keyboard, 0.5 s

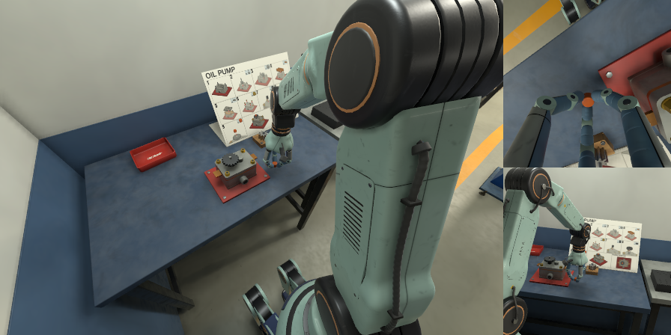R 89 508 461, -1 100 0, -89 -1 46, 14, tips 0 -14 146, 14 8 146, -13 7 146. Camera 554, 0 76 65, 100 0 0

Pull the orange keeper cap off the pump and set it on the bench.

> d7 f28 w1 x14
